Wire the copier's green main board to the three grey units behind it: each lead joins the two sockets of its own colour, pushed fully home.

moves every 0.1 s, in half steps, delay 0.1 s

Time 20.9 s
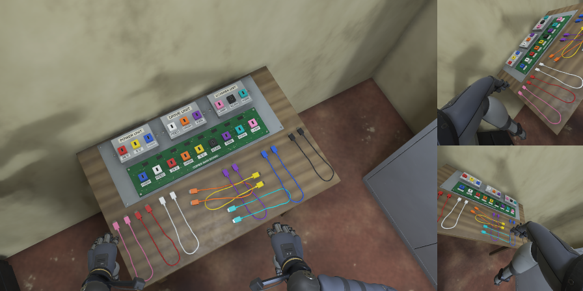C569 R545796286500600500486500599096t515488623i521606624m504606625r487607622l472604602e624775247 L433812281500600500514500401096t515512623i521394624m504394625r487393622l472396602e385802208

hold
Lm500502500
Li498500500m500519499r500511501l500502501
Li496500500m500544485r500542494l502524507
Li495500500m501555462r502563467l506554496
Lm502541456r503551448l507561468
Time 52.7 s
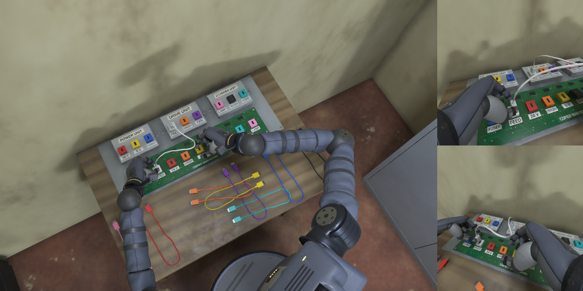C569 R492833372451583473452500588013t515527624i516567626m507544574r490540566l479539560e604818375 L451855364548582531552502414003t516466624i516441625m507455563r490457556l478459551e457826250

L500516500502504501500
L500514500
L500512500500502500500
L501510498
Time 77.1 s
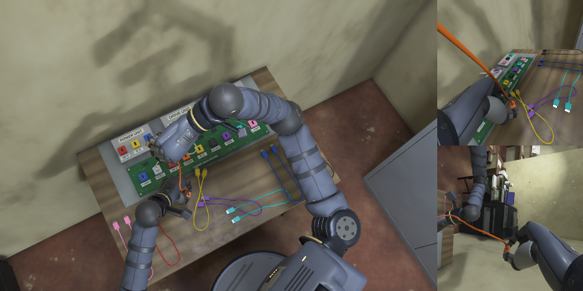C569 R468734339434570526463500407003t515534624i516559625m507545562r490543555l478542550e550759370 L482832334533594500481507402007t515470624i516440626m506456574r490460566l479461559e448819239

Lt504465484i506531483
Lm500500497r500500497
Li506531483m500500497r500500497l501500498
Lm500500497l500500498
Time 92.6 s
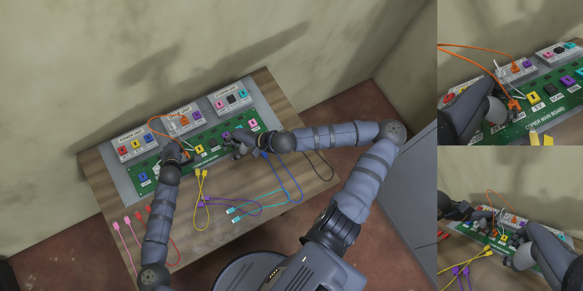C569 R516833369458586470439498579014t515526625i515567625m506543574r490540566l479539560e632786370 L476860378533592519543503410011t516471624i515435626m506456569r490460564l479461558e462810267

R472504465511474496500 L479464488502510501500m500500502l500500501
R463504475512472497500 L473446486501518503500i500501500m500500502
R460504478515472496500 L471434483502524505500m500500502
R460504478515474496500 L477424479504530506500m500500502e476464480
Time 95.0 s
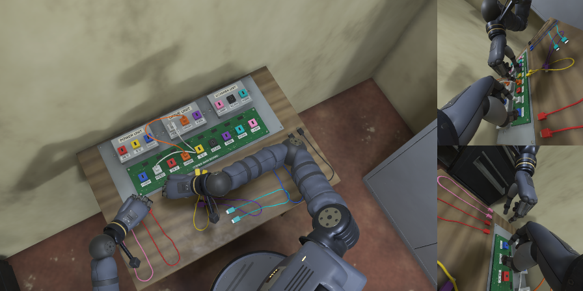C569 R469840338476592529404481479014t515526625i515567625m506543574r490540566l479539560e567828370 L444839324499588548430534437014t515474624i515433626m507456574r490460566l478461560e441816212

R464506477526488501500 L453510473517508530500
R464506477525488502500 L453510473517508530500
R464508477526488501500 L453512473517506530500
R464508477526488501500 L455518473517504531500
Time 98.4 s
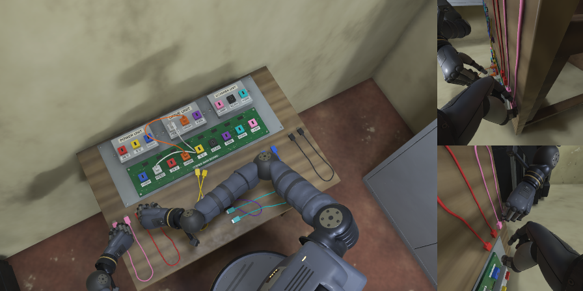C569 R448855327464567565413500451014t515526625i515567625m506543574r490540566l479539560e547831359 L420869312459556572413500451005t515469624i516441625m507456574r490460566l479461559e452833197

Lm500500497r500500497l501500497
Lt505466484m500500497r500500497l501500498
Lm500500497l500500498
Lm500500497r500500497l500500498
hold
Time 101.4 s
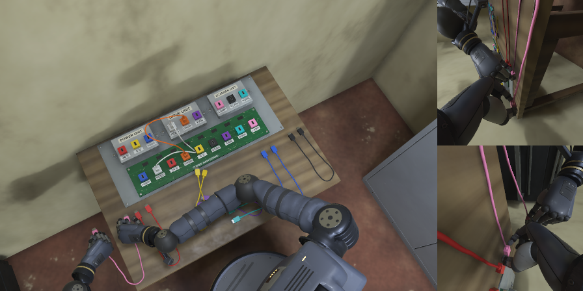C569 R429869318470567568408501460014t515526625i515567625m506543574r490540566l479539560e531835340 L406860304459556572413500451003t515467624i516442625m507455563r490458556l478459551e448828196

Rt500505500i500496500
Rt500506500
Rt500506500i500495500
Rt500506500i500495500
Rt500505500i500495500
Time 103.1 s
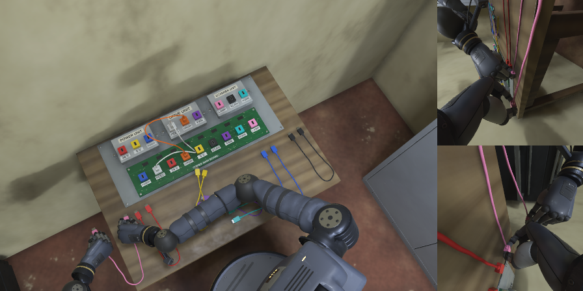C569 R429868318470567568408500460002t515536624i516561625m506544566r490541558l479540553e531834340 L406859304459556572413500451003t515467624i516442625m507455563r490458556l478459551e448827196

R517458492m500501498r499501499 L518462493
R528446486e500484515 L536456488
R538440480e501484518 L552456482
R546438475m500500499r500501499l500501499 L563456476
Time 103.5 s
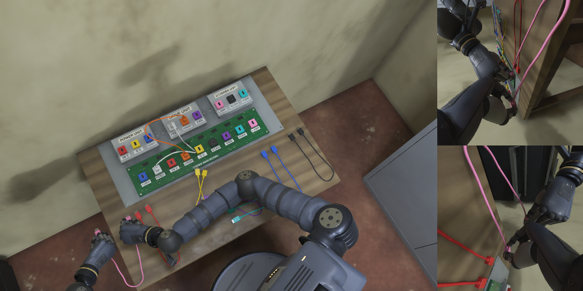C569 R434858315470567568409500460002t515536624i516561625m507545563r490542557l478541551e531832343 L412851302459556572413500451003t515467624i516442625m507455563r490458556l478459551e448824191

R549440474 L569458474
R551438474 L569458474e506466448
R552438473 L569458474
R547442473 L563460476
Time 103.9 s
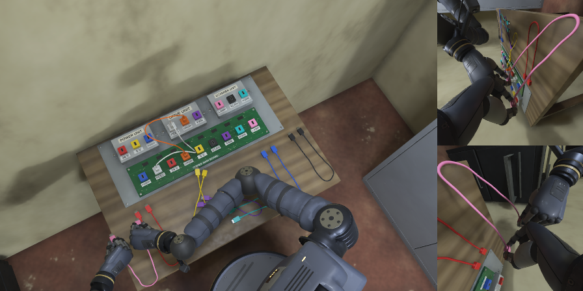C569 R445844309470567568409500459002t515536624i516561625m507545563r490542556l478542551e532830346 L427841296459556572413500451003t515467624i516442625m507455563r490458556l478459551e449818179

R541450477 L557466480
R529464484 L541476486
R517476490 L527486493
L514496498
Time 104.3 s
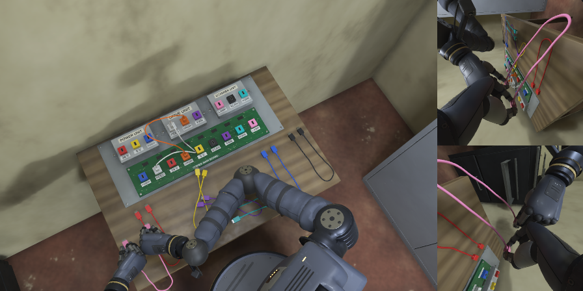C569 R454835305470567568409500459002t515536624i516561625m507545563r490542556l478542551e530828346 L438834292459556572413501451003t515467624i516442625m507455563r490458556l478459551e451813171

R499494497 L506502501
R496496498
hold
hold
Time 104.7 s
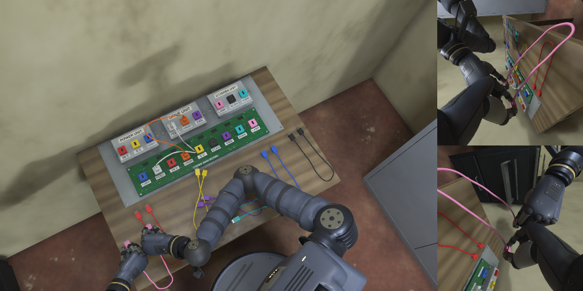C569 R454834305469566568409500459002t515536624i516561625m507545563r490542556l478542551e530828346 L439834292460556573413501451003t515467624i516442625m507455563r490458556l478459551e451812170

hold
hold
hold
B500500499
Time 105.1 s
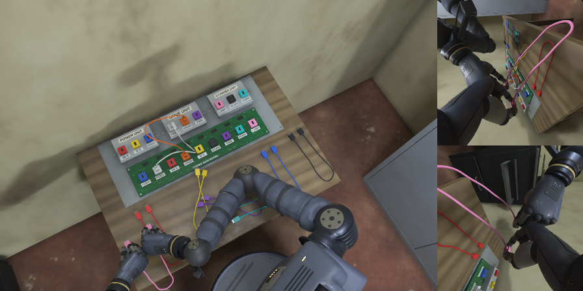C569 R454834305469566568409500459002t515536624i516561625m507545563r490542556l478542551e530828346 L439834292460556573413501451003t515467624i516442625m507455563r490458556l478459551e451812170

Lt506466484i507532483r500499499 B500500491
B500500478
B500500464
R497498503 L504504506 B500500453
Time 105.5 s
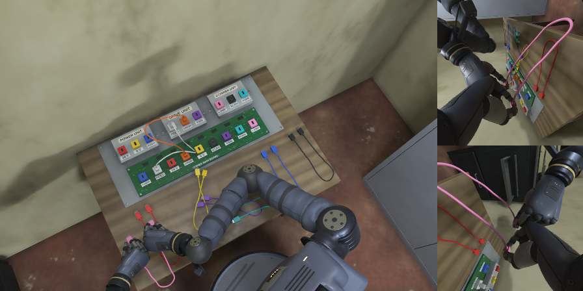C569 R457834309472566570407501463002t515536624i516561625m507545563r490542556l478542551e533828347 L441834297464556575411501455003t516467624i516442625m507455563r490457556l478459551e449812174

B500500443
R497498501 L505504504 B500500436
B500500431
R497496501 B500500427
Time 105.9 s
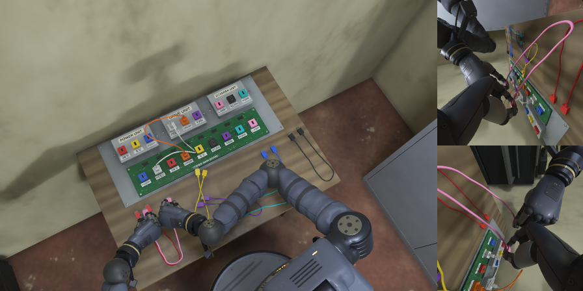C569 R471834329485566573402500480002t515536624i516561625m507545563r490542556l478542551e551828351 L452834320478556580404501472003t516467624i516442625m507455563r490457556l478459551e439812195

B500500426
B500500428
B500500432
B500500437
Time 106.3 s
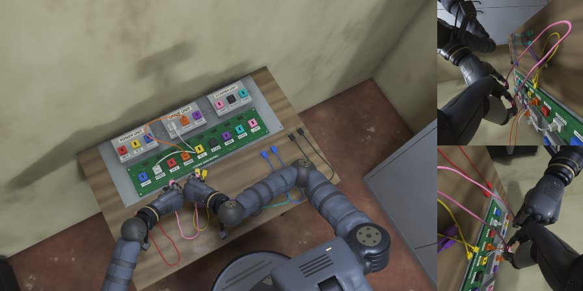C569 R492834348502567575400500503002t515536624i516561625m507545563r490542556l478542551e575828352 L472834343496556583400501494003t516467624i516442625m507455563r490457556l478459551e430812225

B500500445
R494498499 B500500456
B500500467
B500500480
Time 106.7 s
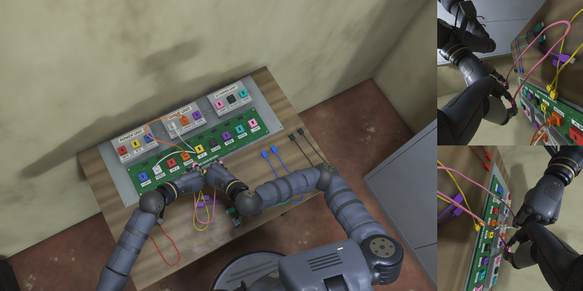C569 R509834359514567573402500518002t515536624i516561625m507545563r490542556l478542551e593828349 L489834357509556582401501510003t516467624i516442625m507455563r490457556l478459551e429812248

R492498499 L501504498 B500500492
R492498499 L499504497
hold
Rt506533484r500501500
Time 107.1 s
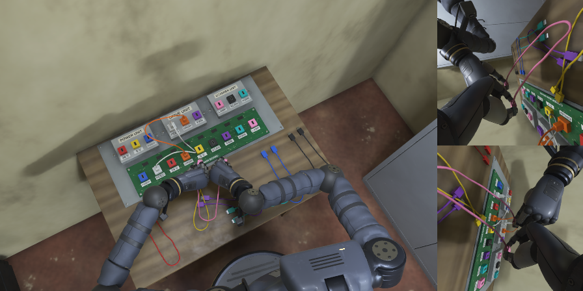C569 R511834360516567573402500521002t515536624i516561625m507545563r490542556l478542551e597828348 L491834359511556582401501513003t516467624i516442625m507455563r490457556l478459551e429812253

hold
hold
R499498502496502500500 L505500504500496500500
R503496503493498501500 L505496509497492497500
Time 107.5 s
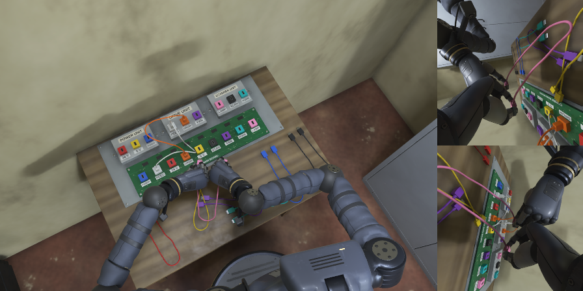C569 R511834360516567573402500521002t516535624i516561625m507545563r490543556l478542551e597828348 L491834359511556582401501512003t516467624i516442625m507455563r490457556l478459551e429812253

R509496509488494503500 L506492516493486490500
R518498513482492505500 L506486520490480487500
R530500516480490506500 L505482524488478484500
R538500517478488505500 L506480527485476480500
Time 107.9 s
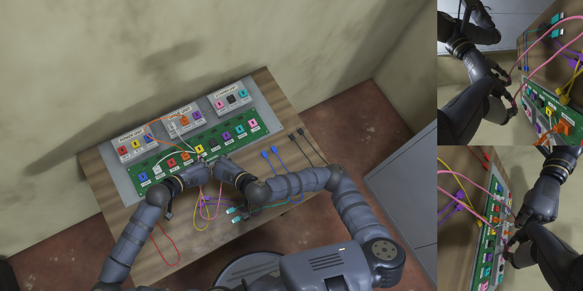C569 R514834362510574566401499515002t516535624i516561625m507545563r490543556l478542551e602829349 L492832362507560580401511501003t516467624i516442625m507455563r490457556l478459551e429812256

R543498521475488506500 L506478527486476478500
R547498523475488506500 L506478527486476478500
R551498523476490505500 L507480527486476478500
R553498524476490505500t503533484 L507480527486476478500
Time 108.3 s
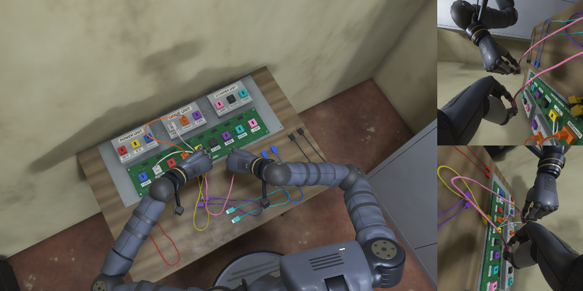C569 R524834366500586552400497506002t516535624i516561625m507545563r490543556l478542551e615830349 L493827368504568573405526481003t516467624i516442625m507455563r490457556l478459551e430812261

R555498524474490504500 L506480525486476476500
R557498525474492504500 L505478524486476476500
R557498525474494504500 L506478527486476478500
R555500524472496503500 L506478527486476478500
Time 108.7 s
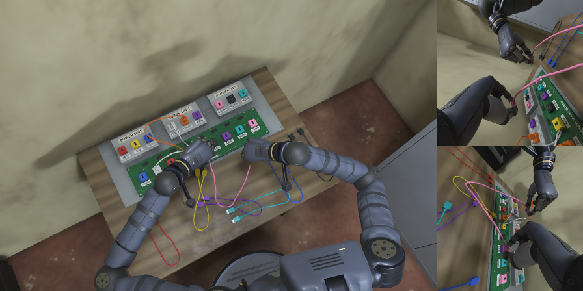C569 R536834370494594534400494500002t515535624i516561625m507545563r490543556l478542551e629829348 L494823373504575566416538461003t516467624i516442625m507455563r490457556l478459551e432813267

R555500524471498502500 L506480527484476477500
R552500525471500500500 L506480527484476477500
R549500524473502501500 L504480526486476478500
R545498522473504501500 L504480526486476478500
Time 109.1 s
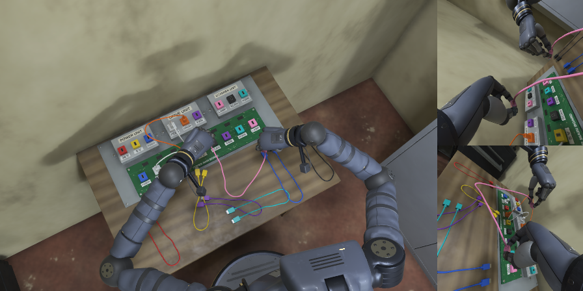C569 R548834375493599513400493501002t515535624i516561625m507545563r490543556l478542551e638827347 L496819379506582557432545442003t516467624i516442625m507455563r490457556l478459551e435814274

R539498520474506499500 L506480527486476478500
R536500518474508499500 L506480527486476478500
R531500518476510500500 L504480526486476478500
R526500516477512498500 L504480526486476478500t504466484e516494533
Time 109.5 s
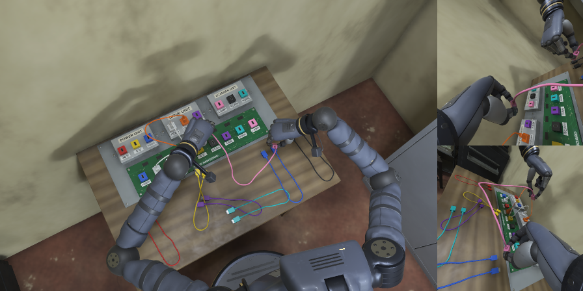C569 R556834379492599493401493507002t515535624i516561625m507545563r490543556l478542551e642826346 L497815385510586549453548426003t516467624i516442625m507455563r490457556l478459551e438815281

R520500513478514499500 L506480525486476478500
R515500511478516499500 L505480524486476478500
R509502509480518500500 L504478526486476478500
R505502509482520501500 L504480526486476478500
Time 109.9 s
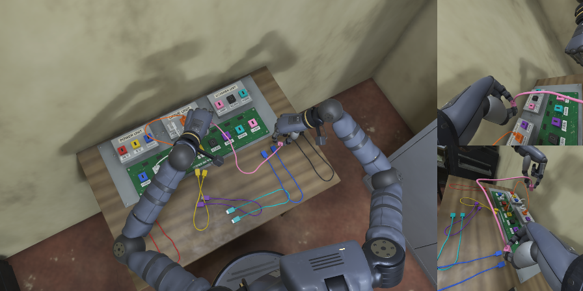C569 R560834381491597478402496520002t515535624i516561625m507545563r490543556l478542551e643825346 L498810390517589542476545414003t515467624i516442625m507455563r490457556l478459551e442814289

R499502506482522501500 L504482526486476478500
R496500505485522500500 L505482528486476478500
R491500505487522501500 L507482534486476478500
R488500503488524503500 L509486543486476478500
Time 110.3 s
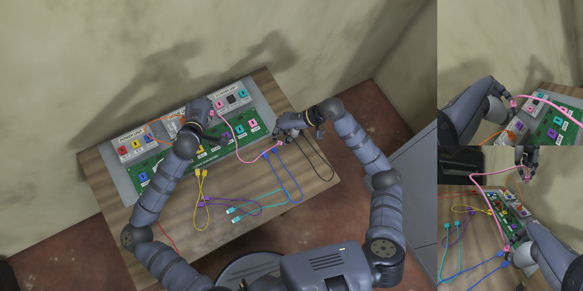C569 R560834382486593467407499536002t515535624i516561625m507545563r490543556l478542551e643826346 L499806396526590535500537407003t515467624i516442625m507455563r490457556l478459551e447813297

R487500501488524503500 L512494562486476478500
R487500501489524504500 L515502579487476481500
R487500501489526504500 L520508588487476481500
R485500500492526503500 L521516590486476478500
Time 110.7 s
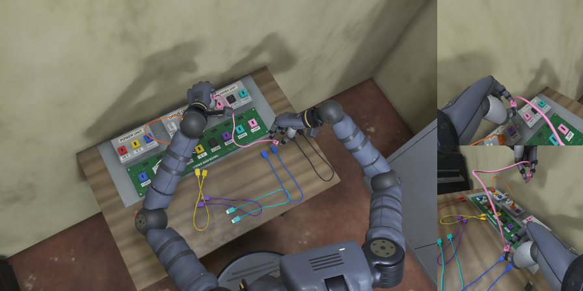C569 R556834382477590462415501553002t515535624i516561625m507545563r490543556l478542551e643828345 L502806411535589531522524405003t515467624i516442625m507455563r490457556l478459551e458809308

R487500499492526503500 L516532577486476478500
R487502499493526506500 L510550557487476479500
R491500500496526505500 L504570535489478480500
R495500502496526505500 L501586518490480483500e518530499
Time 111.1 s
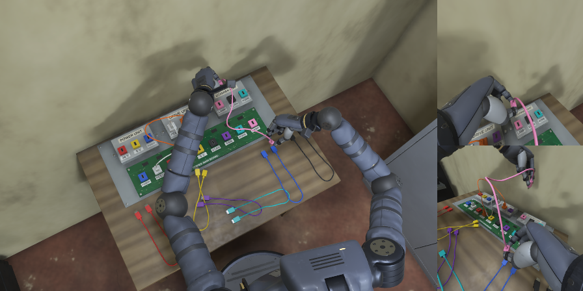C569 R553834383466586463428502569002t515535624i516561625m507545563r490543556l478542551e644830343 L506814426544585528541508409003t515467624i516442625m507455563r490457556l478459551e472806318

R497502512496526505500 L500592509492484488500e510534493
R499502526498526505500 L499592506496490494500
R501504551498524505500 L500592504497496497500
R501506571498520505500 L502586505
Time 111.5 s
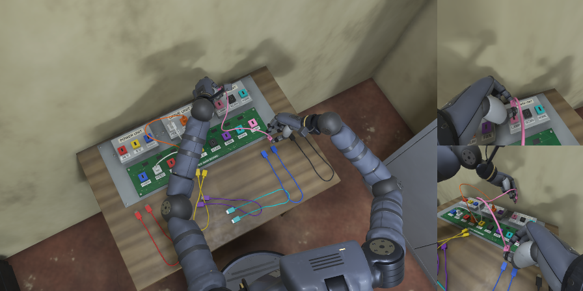C569 R552834387456584468443501582002t515535624i516561625m507545563r490543556l478542551e645832341 L506835428549583528550499414003t515467624i516442625m507455563r490457556l478459551e475814318

R502504580498516504500 L502572505
R504506579499510502500 L501556503
R502504560 L499534502
R501502538502502501500 L500516500
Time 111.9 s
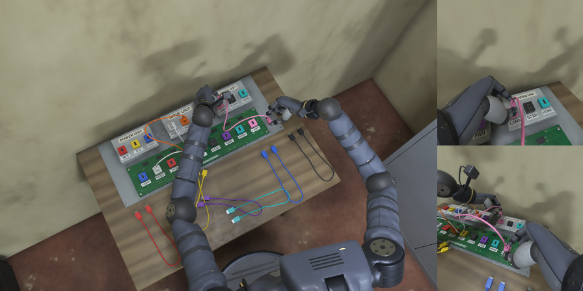C569 R553836405451582471451502587002t515536624i516561625m507545563r490543556l478542551e640830344 L507850429549583527550499414003t515467624i516442625m507455563r490457556l478459551e478820316

R502500516 L501506498
hold
hold
R500500500
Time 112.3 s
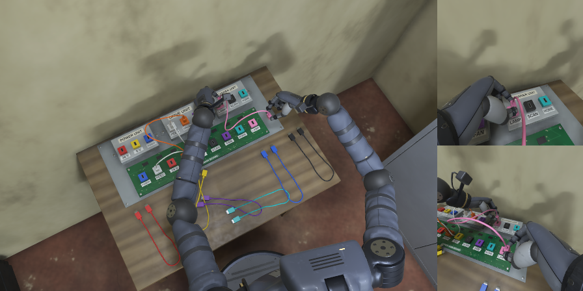C569 R553836408451582472452501588002t515536624i516561625m507545563r490543556l478542551e638829346 L507851429549583528550499414003t515467624i516442625m507455563r490457556l478459551e479821316

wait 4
R501500498
R503500499
hold
hold
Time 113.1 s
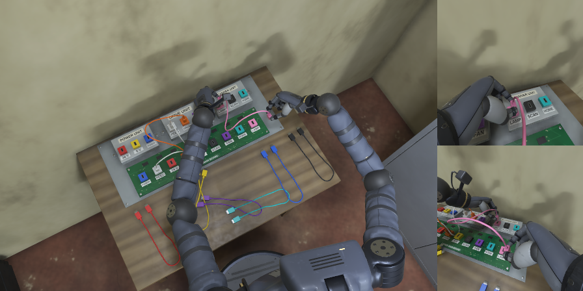C569 R553836408451582472452501588002t515536624i516561625m507545563r490543556l478542551e638829346 L507851429549583528551499414003t515467624i516442625m507455563r490457556l478459551e479821316

hold
L500506500
L500514500502498501500
L501516498
L501514498503500499500
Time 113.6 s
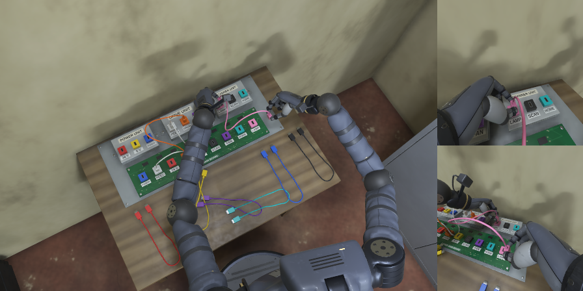C569 R553836408451582472452501588002t515536624i516561625m507545563r490543556l478542551e638829346 L507853429548583528551500414003t515467624i516442625m507455563r490457556l478459551e479822316

L498512499
L499512497
L499512497
L500514500
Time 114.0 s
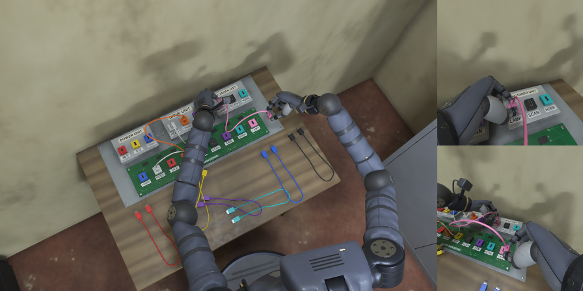C569 R553836408451582472452501588002t515536624i516561625m507545563r490543556l478542551e638829346 L506854429549582530551501414003t515467624i516441625m507455563r490457556l478459551e479823315

hold
L501512498
hold
hold
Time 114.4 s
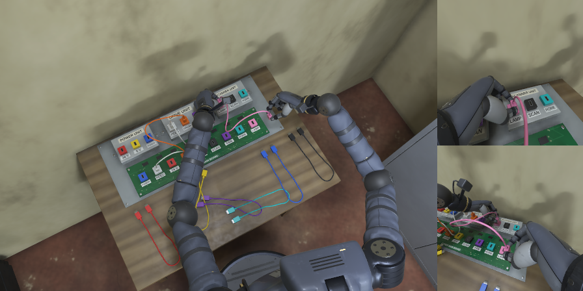C569 R553836408451582472452501588002t515536624i516561625m507545563r490543556l478542551e638829346 L506854429549582530551501414003t516467624i516441625m507455563r490457556l478459551e479823315

hold
L499518497
L500524496498500499500
L500526496499500497500
L500530496
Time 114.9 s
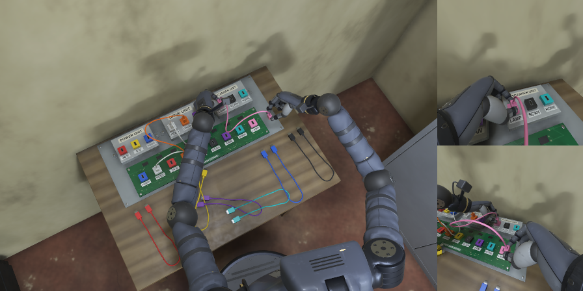C569 R553836408451582472452501588002t515536624i516561625m507545563r490543556l478542551e638829346 L506855429549581531551501414003t516466624i516441625m507455563r490457556l478459551e479824314

L500536496
L502538496496500500500
L501534498
hold
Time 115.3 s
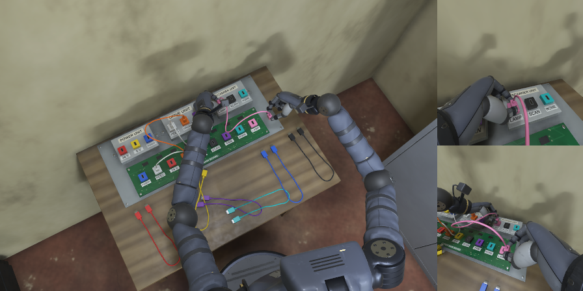C569 R553836408451582472452501588002t515536624i516561625m507545563r490543556l478542551e638829346 L506856429550580532551502414003t517466623i516441625m507455563r490457556l478459551e479825314

hold
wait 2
L503518499t501483494i503518493
L504510502t499500500i500501500
R499502502499500502500 L504508502t500501500i500499500
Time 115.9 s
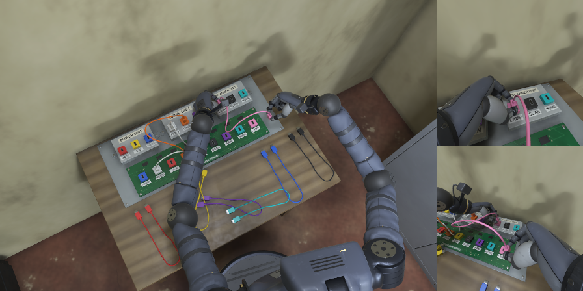C569 R553836407451582472452501588002t515536624i516561625m507545563r490543556l478542551e638829346 L506856429550581531551501414003t516466624i516441625m507455563r490457556l478459551e479825314

Lt501502500i500497500
R499500502499500502500 L501500498t501503500i500497500
R499500502498500504500 L495490496t500505500i500495500m500500502r500501502l500500502
R495502502498500504500 L486476492t499504500m500499504r500502506l500501504
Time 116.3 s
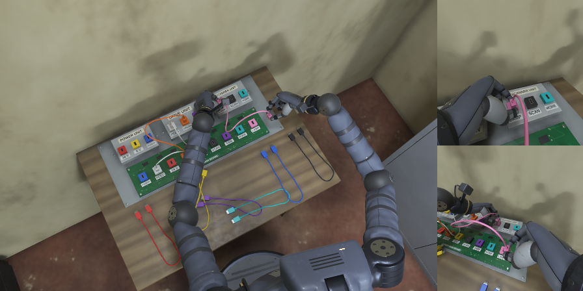C569 R553836408450582472452501588002t515536624i516561625m507545563r490543556l478542551e638829345 L507857429550581530551500414008t517469624i516437625m507455563r490457556l478459551e480825314

R489504504498500504500 L477464488m500500505r500502506l500501503e470488493
R484504506500500504500 L477446483500502500500m500503506r500503504l501502505
R482506507500500504500 L481434478t499500501m499503505r500501503l500500503
R482508507 L493430473499502502500m499501504
